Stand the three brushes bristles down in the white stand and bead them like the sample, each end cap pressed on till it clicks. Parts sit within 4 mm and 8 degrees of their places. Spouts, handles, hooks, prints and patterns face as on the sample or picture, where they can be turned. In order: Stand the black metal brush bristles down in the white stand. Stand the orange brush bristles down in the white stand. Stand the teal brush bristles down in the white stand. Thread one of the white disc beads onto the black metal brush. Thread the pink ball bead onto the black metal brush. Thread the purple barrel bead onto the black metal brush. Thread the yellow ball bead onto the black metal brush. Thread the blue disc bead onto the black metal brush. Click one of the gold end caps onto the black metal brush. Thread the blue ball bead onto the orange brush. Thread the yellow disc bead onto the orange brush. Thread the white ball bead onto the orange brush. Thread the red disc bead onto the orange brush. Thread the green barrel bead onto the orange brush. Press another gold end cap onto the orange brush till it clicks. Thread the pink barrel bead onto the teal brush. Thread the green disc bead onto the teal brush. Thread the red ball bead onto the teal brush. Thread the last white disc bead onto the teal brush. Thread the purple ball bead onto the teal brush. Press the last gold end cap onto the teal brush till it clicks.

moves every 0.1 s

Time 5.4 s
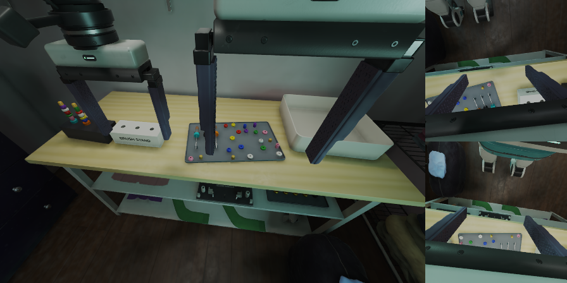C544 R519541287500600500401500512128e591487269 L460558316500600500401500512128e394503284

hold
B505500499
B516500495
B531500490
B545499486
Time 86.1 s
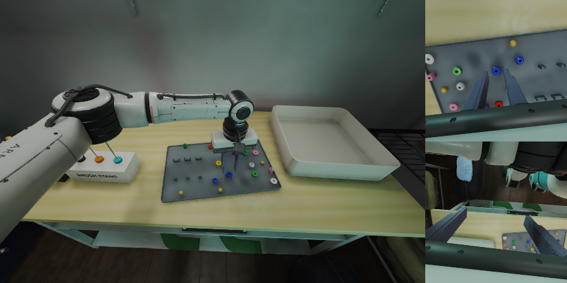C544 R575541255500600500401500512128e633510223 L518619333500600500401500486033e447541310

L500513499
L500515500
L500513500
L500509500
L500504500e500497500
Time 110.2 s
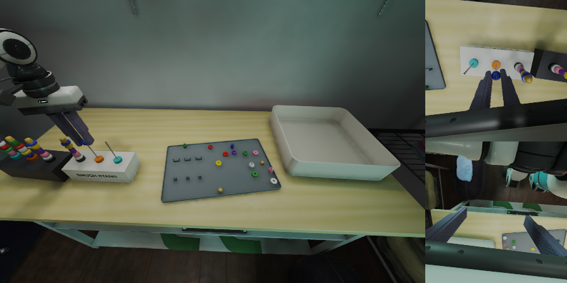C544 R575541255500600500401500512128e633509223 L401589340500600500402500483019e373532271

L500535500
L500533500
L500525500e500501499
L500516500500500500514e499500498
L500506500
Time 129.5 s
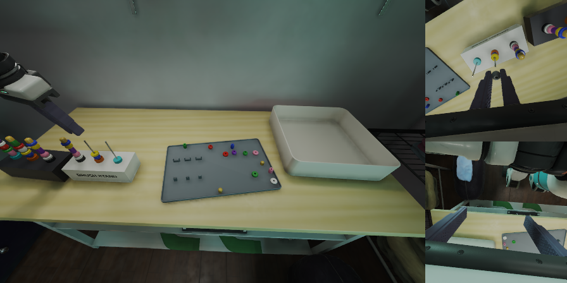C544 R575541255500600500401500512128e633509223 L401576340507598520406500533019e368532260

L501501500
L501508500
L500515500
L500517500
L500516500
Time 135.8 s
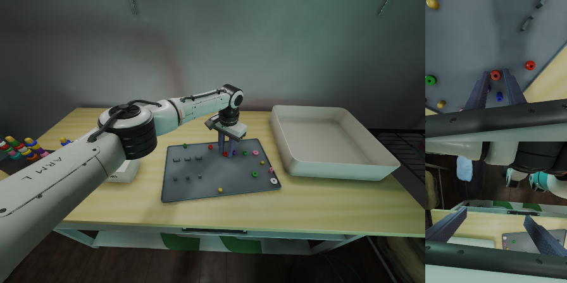C544 R575541255500600500401500512128e633509223 L516625359500600500424500566033e464547306

hold
hold
hold
hold
L500492500
L499483500e497488503
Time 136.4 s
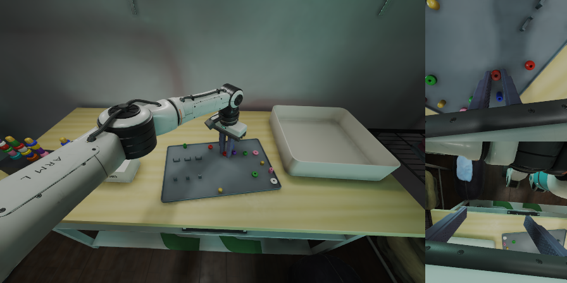C544 R575541255500600500401500512128e633509223 L516624359500600500424500565022e464547306

L491472498e483481507
L480465496e466477509
L467469494
L456477492
L452482491
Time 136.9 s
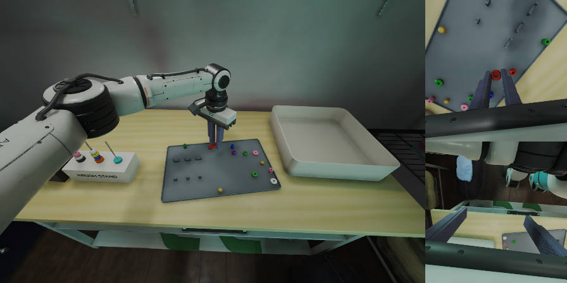C544 R575541255500600500401500512128e633510223 L503609357500600501424499565022e443537310

L451483491
L451483491e452489493
L451483491499499500500e455487490
L452482491e458492488
L452482491e461493486
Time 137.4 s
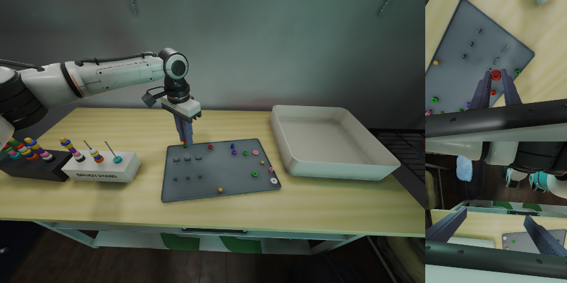C544 R575541255500600500401500512128e633509223 L476599352501600501424500565022e416531306

L452483491
L451483491499500501500
L452482492
L452482492
L452482491e470495477
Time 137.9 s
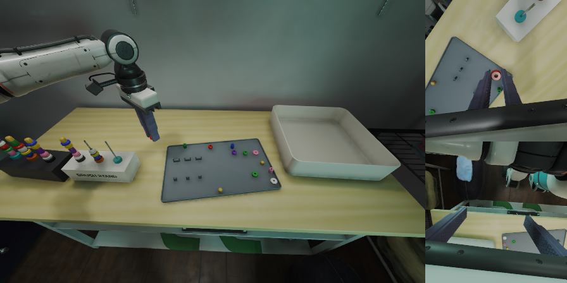C544 R575541255500600500401500512128e633509223 L449589348500600500424500565022e396528295

L452483491e472495476
L452483491e475496476
L452483491499499500500e478497477
L452483492
L451484492
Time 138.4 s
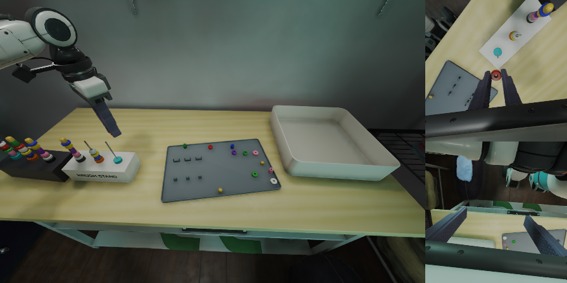C544 R575541255500600500401500512128e633510223 L425581344501600500423501564022e382527282

L452486491
L456488492
L466493494
L478497496500499501500
L490499499
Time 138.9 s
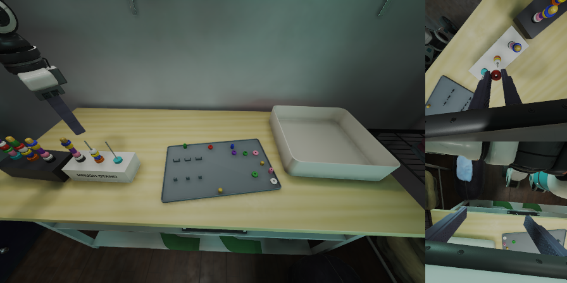C544 R575541255500600500401500512128e633510223 L402575340501600500423501564022e375528273

L497500500
hold
hold
hold
L500507500
L500515500
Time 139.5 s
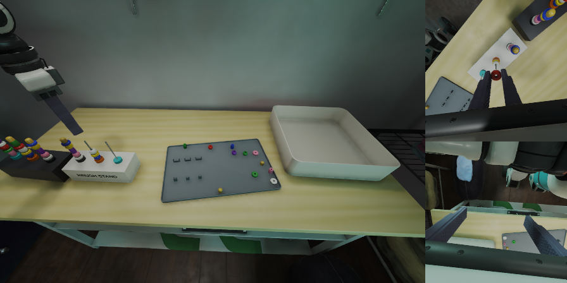C544 R575541255500600500401500512128e633510223 L401576340500600500423500564022e375529272

L500520500
L500521500
L500518500
L500514500
L500517500
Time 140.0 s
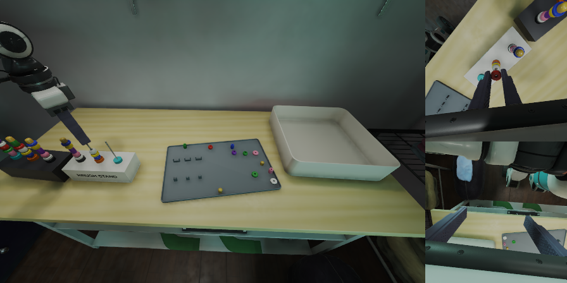C544 R575541255500600500401500512128e633510223 L401586340500600500423500564022e374532271

L500522500e498502496
L500520500
L500513500501500500510
hold
L500502500
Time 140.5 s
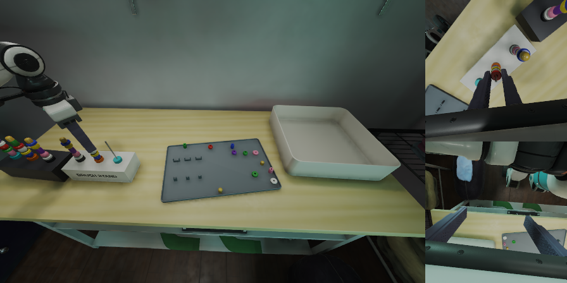C544 R575541255500600500401500512128e633509223 L401594340500600500423500564032e373533270

hold
hold
hold
L500491500
L501481500
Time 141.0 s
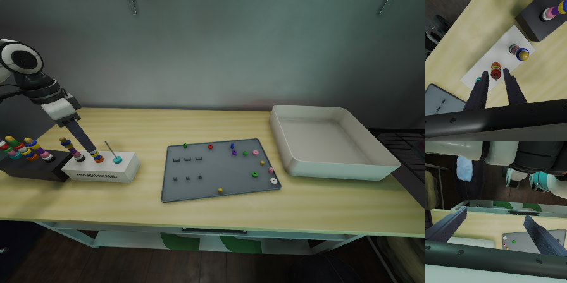C544 R575541255500600500401500512128e633509223 L401591340500600500423500564032e373532270

L506467502
L513459505499498500500
L527467511499493500500
L540482517500488500493
L545500520500486500500e523491529
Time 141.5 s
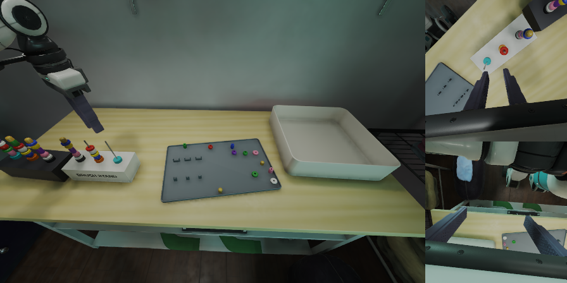C544 R575541255500600500401500512128e633509223 L415576345500600500415500553032e380527279

L546514520500486500500e524495528
L545524519500486500500
L543529518500486500500
L541531518501485500500
L540532518501485499500
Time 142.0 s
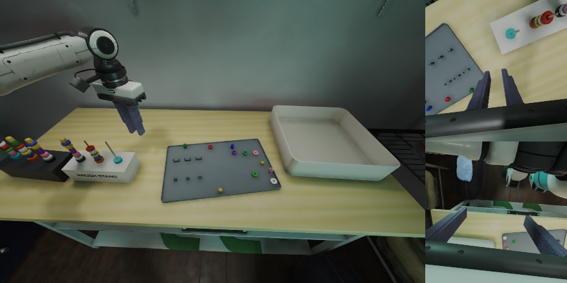C544 R575541255500600500401500512128e633509223 L439591355499600500404500528025e394529294

L540532517501486499500
L540532517501486500500e531510520
L540532517501486500500e535509520
L540532517501486499500
L539531517501486499500
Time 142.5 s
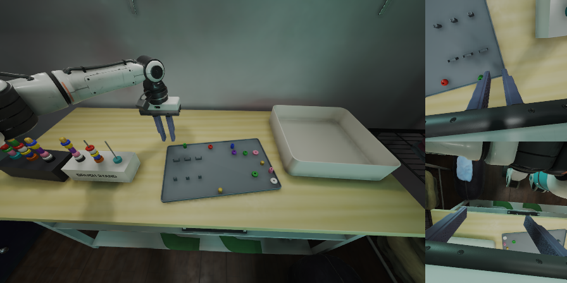C544 R575541255500600500401500512128e633509223 L461609364500600500400500501025e413535305

L537530516500487500500
L528523512500490500500
L518514508501494500500
L508505504
hold
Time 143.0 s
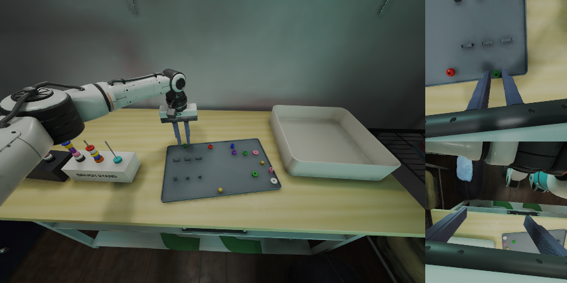C544 R575541255500600500401500512128e633509223 L473617369500600500401500488025e428541309

L500500501
hold
hold
L500507499
L500514499
L500516500
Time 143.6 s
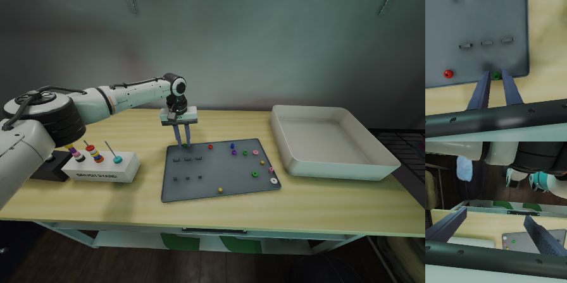C544 R575541255500600500401500512128e633509223 L472621369500600500401500488025e428543309

L500513500
L500508500
hold
hold
L500500500500499500475
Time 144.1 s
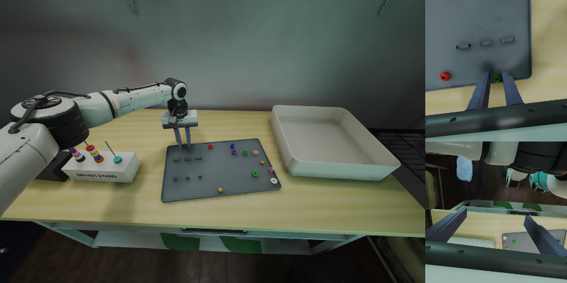C544 R575541255500600500401500512128e633509223 L473624369500600500401500488025e429545309

hold
hold
hold
hold
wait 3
L500492500
